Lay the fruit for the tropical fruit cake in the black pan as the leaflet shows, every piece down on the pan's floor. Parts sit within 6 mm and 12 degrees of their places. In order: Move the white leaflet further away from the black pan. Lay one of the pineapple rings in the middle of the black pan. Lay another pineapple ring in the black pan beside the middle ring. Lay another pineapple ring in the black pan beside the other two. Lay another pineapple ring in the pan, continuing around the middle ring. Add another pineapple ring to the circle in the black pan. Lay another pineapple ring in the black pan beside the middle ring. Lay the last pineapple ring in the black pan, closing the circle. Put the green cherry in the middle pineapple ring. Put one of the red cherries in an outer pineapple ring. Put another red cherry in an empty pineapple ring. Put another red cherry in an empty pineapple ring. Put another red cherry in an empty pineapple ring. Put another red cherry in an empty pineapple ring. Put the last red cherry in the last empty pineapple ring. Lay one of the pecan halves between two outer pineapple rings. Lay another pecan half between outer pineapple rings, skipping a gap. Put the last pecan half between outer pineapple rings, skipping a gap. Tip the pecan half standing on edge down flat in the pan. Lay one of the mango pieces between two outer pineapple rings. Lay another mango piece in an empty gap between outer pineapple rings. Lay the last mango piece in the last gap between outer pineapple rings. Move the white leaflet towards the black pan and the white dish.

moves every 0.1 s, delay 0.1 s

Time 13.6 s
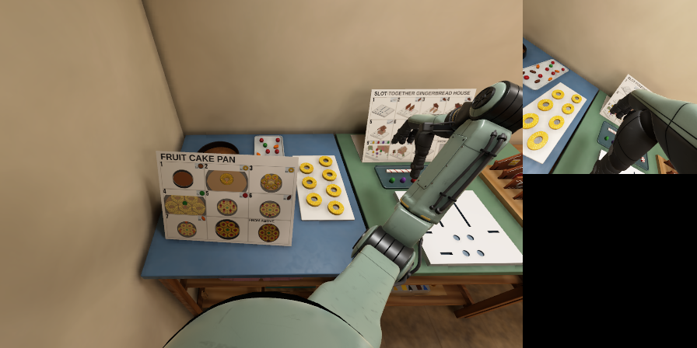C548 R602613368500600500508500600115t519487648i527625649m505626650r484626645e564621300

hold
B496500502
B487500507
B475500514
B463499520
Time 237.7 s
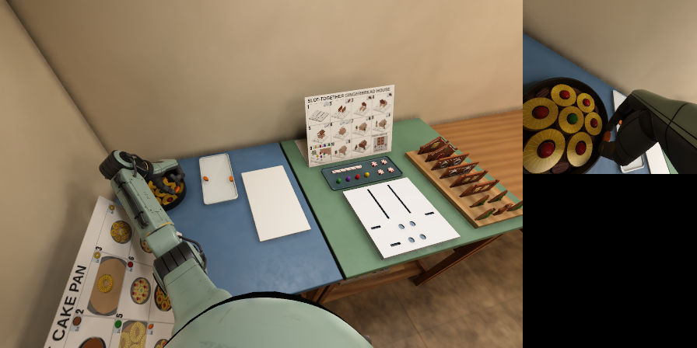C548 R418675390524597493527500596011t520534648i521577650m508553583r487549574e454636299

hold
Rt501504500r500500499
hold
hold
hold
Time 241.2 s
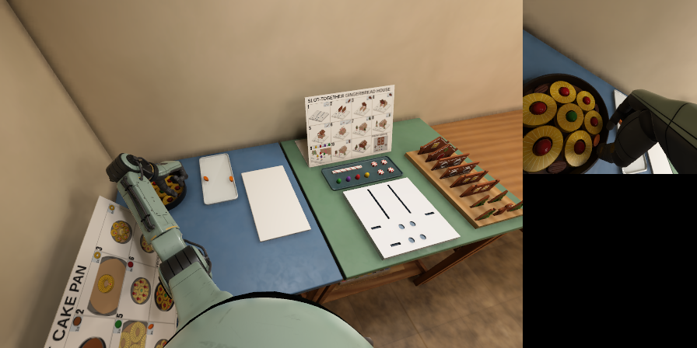C548 R421676391522597495523500597018t520529649i521580650m508553584r487549574e458639297

R540496516500489504500i499501500m500500503r500499504
R545498518501488505500t500501500r500499504
R547499519501487506500m500500503r500500503
R548499519500486506500m500500503
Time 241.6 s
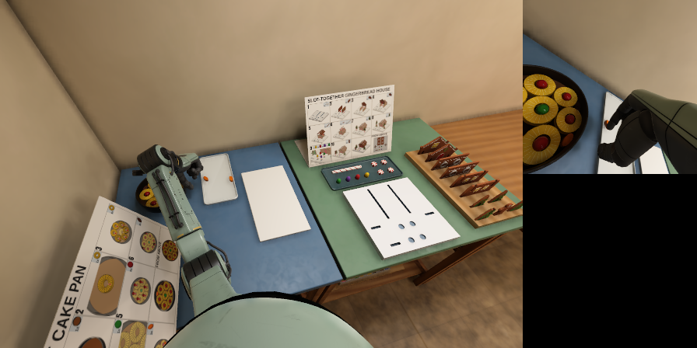C548 R437673397516599499507500600017t520530649i520581650m508553586r487548578e470646297

R548500519499486506500
R548500519499486507500
R545500518499487506500m500500501
R539502516499489505500
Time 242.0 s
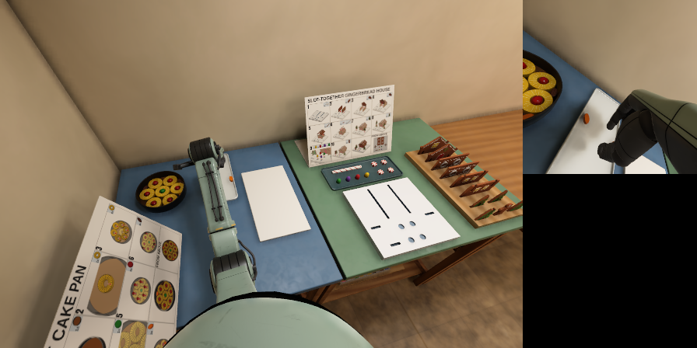C548 R458673406507600500484501599017t520530649i520581650m508552589r487548579e485648300

R530505512500491504500
R520509508500494503500
R511509504
hold
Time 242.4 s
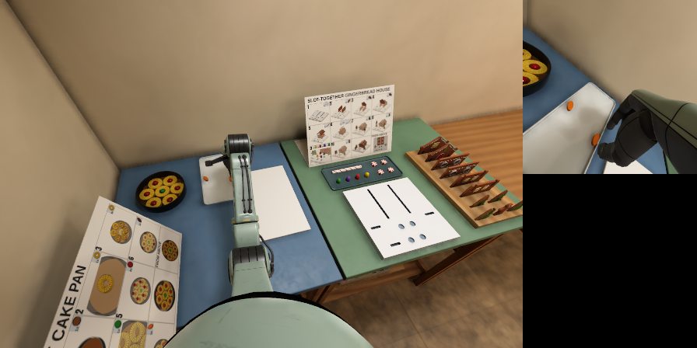C548 R471675411500600500470500596017t520530649i520581650m508552589r487548579e494647304

R500501500500500500500
hold
hold
hold
R493506505500503500500t500499500i500502500
